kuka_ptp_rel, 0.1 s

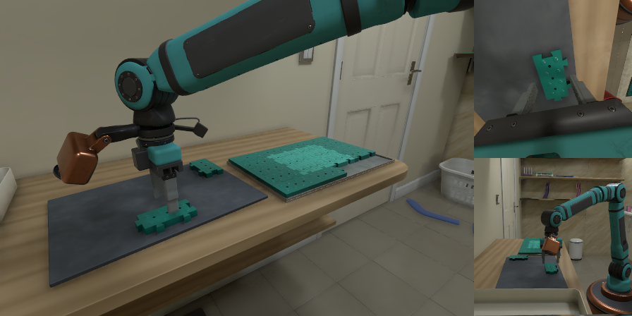R joints -33 10 98 0 71 -58, 635 377 58, 0 0 -100, -100 -2 0, 65. Camera 177 508 316, 77 -52 -36, -57 -82 -2

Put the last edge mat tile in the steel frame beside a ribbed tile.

PTP_REL {A1 0.03, A2 0.12, A3 0.25, A4 0.00, A5 -0.37, A6 -0.03}
